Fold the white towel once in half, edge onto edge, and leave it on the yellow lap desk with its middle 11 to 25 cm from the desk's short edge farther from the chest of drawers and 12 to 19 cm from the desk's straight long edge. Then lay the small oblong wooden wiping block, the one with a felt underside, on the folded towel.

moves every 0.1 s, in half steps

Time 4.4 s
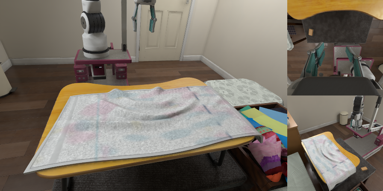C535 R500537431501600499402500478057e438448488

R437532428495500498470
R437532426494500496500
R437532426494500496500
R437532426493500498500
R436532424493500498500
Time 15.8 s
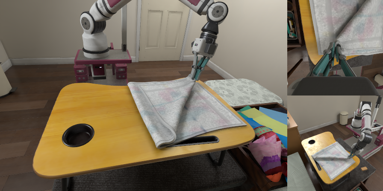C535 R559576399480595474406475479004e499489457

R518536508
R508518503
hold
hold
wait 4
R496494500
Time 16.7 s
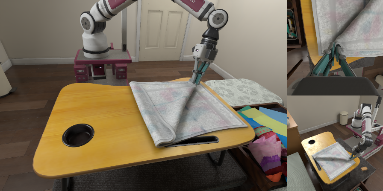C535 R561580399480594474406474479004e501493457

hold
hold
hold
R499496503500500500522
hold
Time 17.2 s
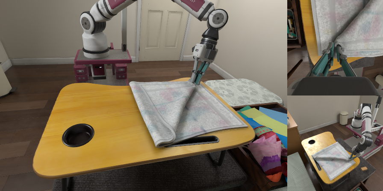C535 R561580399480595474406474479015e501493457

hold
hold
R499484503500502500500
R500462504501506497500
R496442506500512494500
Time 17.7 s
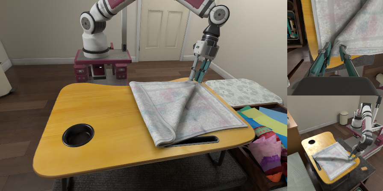C535 R561575400481595475405476482026e501492457

R483430505501520491500
R461444500502526488500
R439468494503530486500
R425488491503532486500
R418496489503532486500
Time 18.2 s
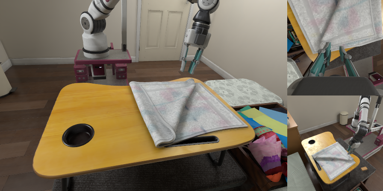C535 R547567398486597481401487507026e490479459

R415500486503532486500
R417500485503532486500
R418500487503532486500
R418500487503530486500
R415502486503530486500
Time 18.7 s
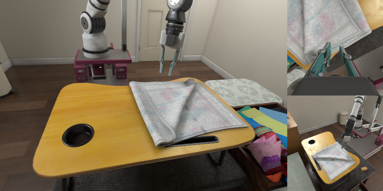C535 R525568394495599486407500536026e475468459

R413506487503530486500
R413514487502526488500
R418524487501520491500
R432526490502514495500
R448524495
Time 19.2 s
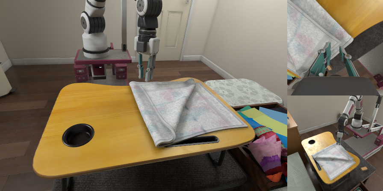C535 R504574391501599489416507554026e464462458

R469516497500502500500
R487506499
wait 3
R498496501
hold
R498500501
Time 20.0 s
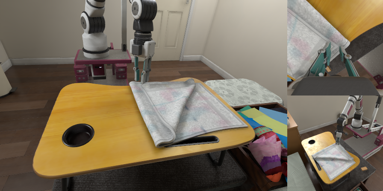C535 R501576390501599489416507554026e463462457

R497504499
R497506497
R497504497499500498500
R497504499
R497504499
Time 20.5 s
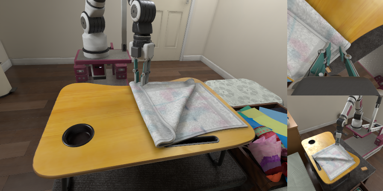C535 R501578389501599489416507554026e463463456

R497506497
R497504497
R497504499
R498504501
R498504501
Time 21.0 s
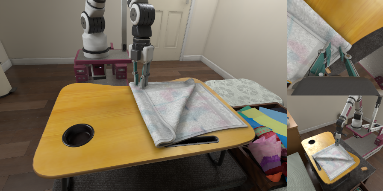C535 R501581389501599489416507554026e464464454

R499504503
R499504503
R500506500
R498506501
R498496501
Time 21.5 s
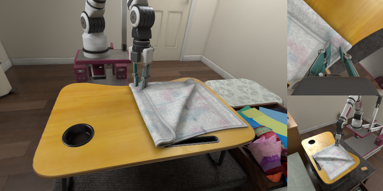C535 R501582389502599488416508554026e464465453

hold
R499498503
hold
hold
hold
R499498503500500500490
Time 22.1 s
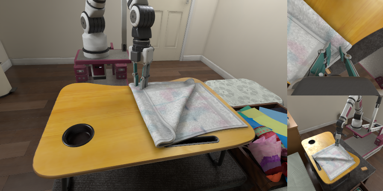C535 R501582389502599488416508554026e464465454

R499498503500500500490
R499498503500500500490
R498498501500500500492
R498498501500500500492
hold
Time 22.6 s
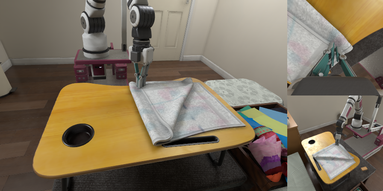C535 R501582389502599488416508554005e464465454

R499496503500500500495
hold
hold
R498498501
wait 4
R498496501
R500482500
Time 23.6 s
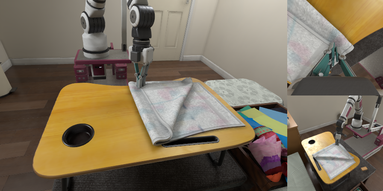C535 R501582389502599489416508554002e464465454

R504464499
R506454498
R506456498502500499500
R502472499
R500488500
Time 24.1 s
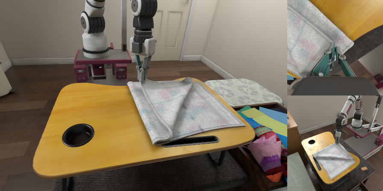C535 R502573388502599489416507554002e462462456

hold
hold
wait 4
R509478496
R520456490497500499500
R532436483495498493500
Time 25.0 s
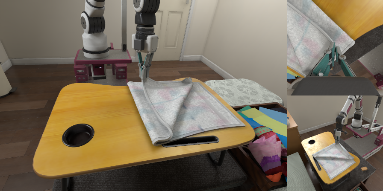C535 R504569387502599489416508554002e462462457

R542424477492496486500
R551420471489496483500
R561422465488498481500
R571432461487498479500
R578442458487496479500
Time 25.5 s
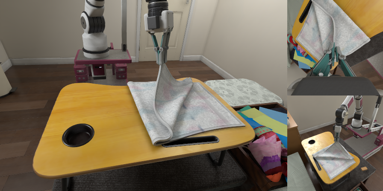C535 R520550378518596480417526550002e461461458

R585454454487496479500
R590468450487496479500
R592482449487496479500
R592496449487498479500
R592512449487498477500
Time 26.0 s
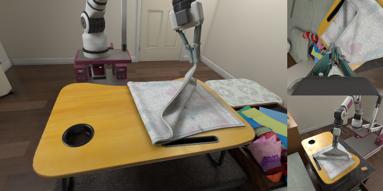C535 R544543364535589471422545544002e469470449

R591524451487496477500
R584538452486496480500
R579550456486498480500
R571560461488498481500
R563566464490498485500
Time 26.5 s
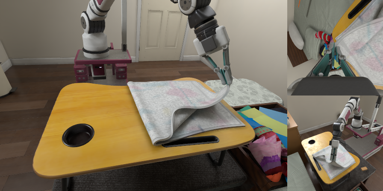C535 R567555352551578464431562536002e479486438

R552568469494498490500
R542562477
R537558479
R534560482
R527550487
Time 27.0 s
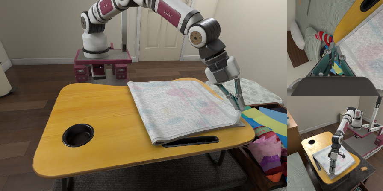C535 R580573345554575462433566534002e488505430

R520534490
R509516494
hold
hold
hold
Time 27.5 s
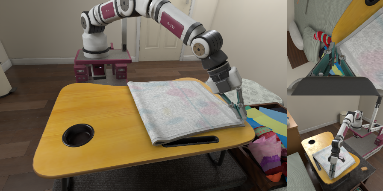C535 R583579343554575462433566534002e490512429

hold
hold
R498494501
R497492499
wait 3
R499496503499500498528
hold
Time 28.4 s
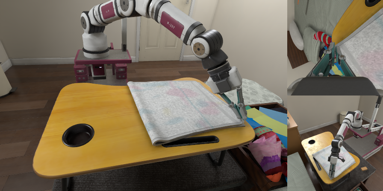C535 R583579343555575462433566534002e490512429

R498494501
hold
hold
hold
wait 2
R495484504499498503500
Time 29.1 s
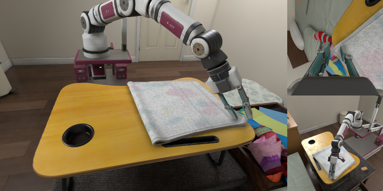C535 R582578343555575462433566534030e490512429

R490462506498494507500
R483444511499486513500
R474438517499480520500
R467448520498476522500
R461470520499476524500
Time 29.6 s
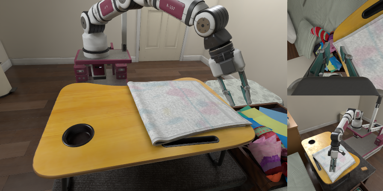C535 R576566347548582469419555521030e488506430

R459490521499476524500
R458500523499474524500
R457502521497474525500
R455504522497474525500
R455506522499474524500
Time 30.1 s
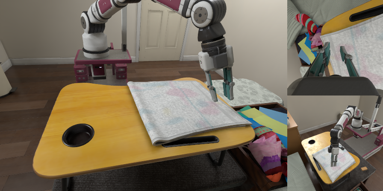C535 R565567352535591477406535498030e485500431

R457504521499474524500
R455504522498474527500
R453506523498476527500
R449514524498476522500
R444528526499478520500
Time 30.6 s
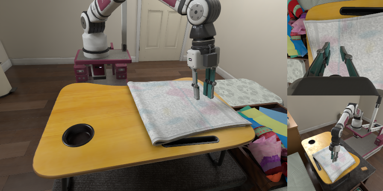C535 R552571358519597482404514474031e483495433

R448534525500484515500
R462532519499492509500
R475522512
R488508507501500502500
hold
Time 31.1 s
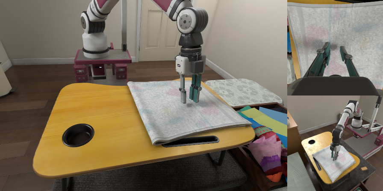C535 R545578362514597482405508469030e480490435

hold
hold
R498498501
R498504501
R498506501
R498508501
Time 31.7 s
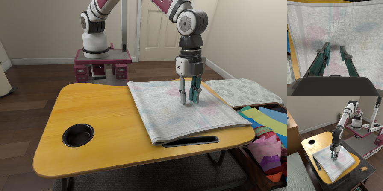C535 R545580362514597482405508469031e481491435

R498506501
R498506501
R498504501
R499504503
R501502502
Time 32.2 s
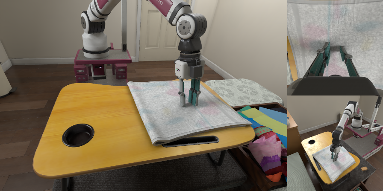C535 R545582362514597482405508469030e481492434

R500504500
R498506501
R498506501
R498496501
hold
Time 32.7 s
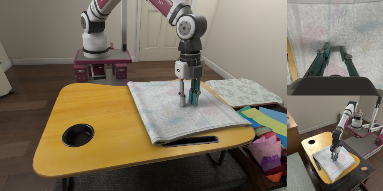C535 R545582362513598482405508469030e481492434

hold
hold
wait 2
R497498486
R495498472
R492498462
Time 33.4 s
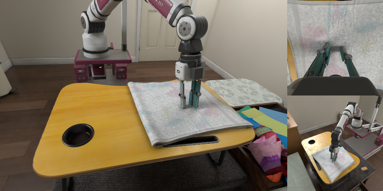C535 R545582358514598482405508469030e481494432

R494498462
R494498464
R495496470
R496476484
R500452500
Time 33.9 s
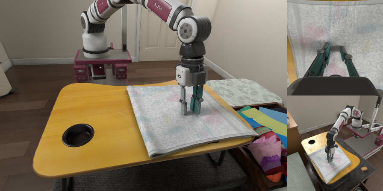C535 R544581350513598483405508469030e481501427

R506434526
R510436548
R512448551
R506466543
R503484525
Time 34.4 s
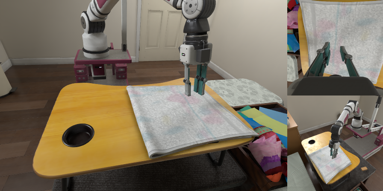C535 R546568360514597482405508469030e480489435

hold
R498496501
hold
R498494505500498500540
R497494520500492500540
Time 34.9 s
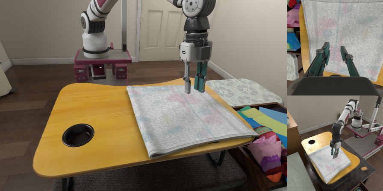C535 R546567362514598483406507468042e480488436

R498492539498484501540
R498488561498476501540
R498486578499468503528
R500486586499466503500
R499488591499464503500
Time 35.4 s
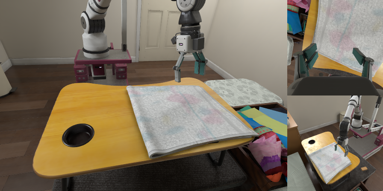C535 R546565381517597485417505444102e475477444

R498488589499464503500
R498486589501466504500
R499486591501466504500
R498488587499466503500
R498486589499464503500
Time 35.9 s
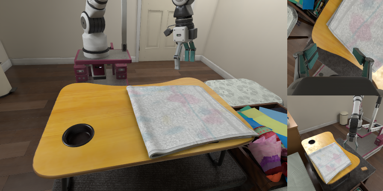C535 R546563405518598490440503420102e469466455

R498486589499464503500
R498490589499464503500
R498498589501466504500
R501510590501466504500
R504524591499466503500
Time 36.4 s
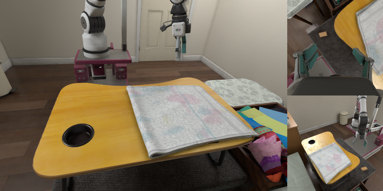C535 R546564429518598495470501405102e465461463

R507544583499470503500
R510564574501472502500
R514582557501480502500
R515590539500488500500
R514594525500494500500
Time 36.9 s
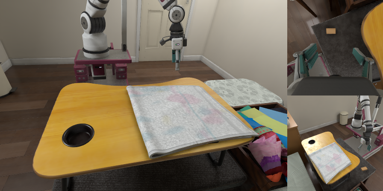C535 R550585444517598498489500401102e473465462

R514598514
R514600509
R516598509
R519594510
R523592510
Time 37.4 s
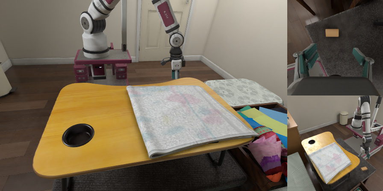C535 R555613447517599499490500401102e491480458

R530584510
R534578510
R539572511499500498500
R540562510
R535548508
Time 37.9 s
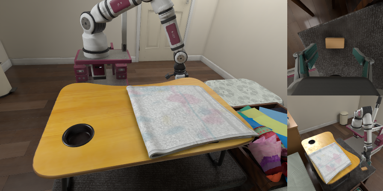C535 R565634450517599499490500401102e505498458

R526534505
R513516506
R503502503
hold
hold
R497510499
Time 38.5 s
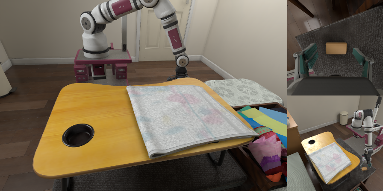C535 R568638450517598498490500401102e509504459

R499526496500498500500
R499532496
R499526496
R497514499
hold
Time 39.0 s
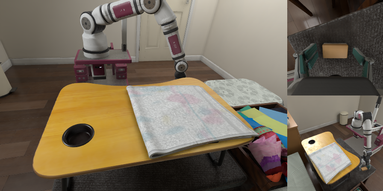C535 R568645449517599499490500400102e511510457

hold
R498496501
hold
hold
R498496501500500500460
R498496501500500500460
R498496501500500500460
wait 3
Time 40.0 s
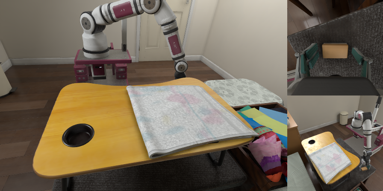C535 R567646449517599499490500400090e511510457

R500496500499500498462
hold
hold
hold
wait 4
R498482501
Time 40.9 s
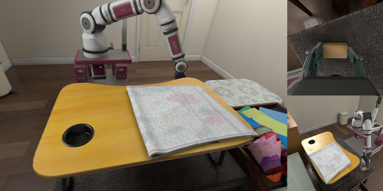C535 R568646449518598499490500400069e511510457

R498460501
R489434500
R473418496
R458410491
R449408490
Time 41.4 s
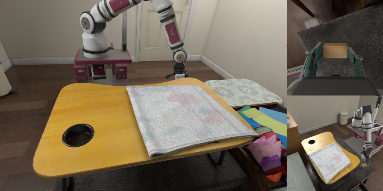C535 R562629448518598498491500400069e503495458

R448404488501500502500
R457398489
R467396492
R476390492
R480390493
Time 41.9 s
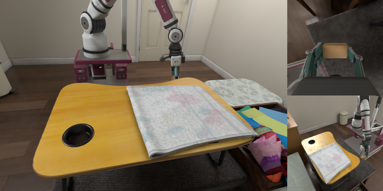C535 R552602445518598498491500400069e484475458

R482390492
R482390488
R482392481
R481398469
R482406449
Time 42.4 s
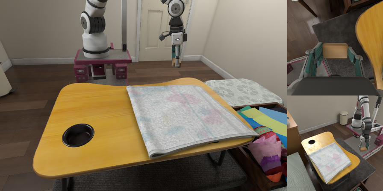C535 R547573440518598498491500400069e467462463

R483424429
R484446412
R486470400
R489488395
R491498394
